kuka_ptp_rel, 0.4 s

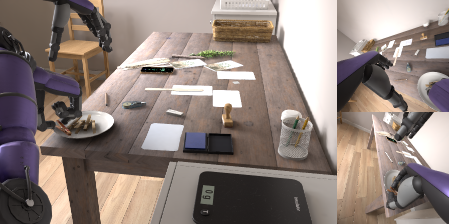R joints 38 26 -56 134 16 -102 58, 564 -84 26, -1 5 -100, 99 16 0, 7, tips 29 58 195, 31 107 198, 11 75 128, -17 70 111, -38 69 103. L joints 89 23 -78 114 52 -99 84, 713 36 227, 0 0 -100, -100 0 0, 168, tips 26 19 216, 37 -183 218, 7 -183 219, -22 -184 213, -49 -181 180. Torso joints 394. Camera 289 -1124 551, 51 75 -43, 82 -57 -1

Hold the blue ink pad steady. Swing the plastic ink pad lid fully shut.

R: PTP_REL {A1 0.32, A2 -0.12, A3 0.34, A4 0.26, A5 0.44, A6 -0.56, A7 -0.08}
R: GRIP(6.5)
R: SET_middle({middle_x 0.2, middle_y 0.6, middle_z 1.0})
R: SET_ring({ring_x 0.0, ring_y 0.5, ring_z 2.4})
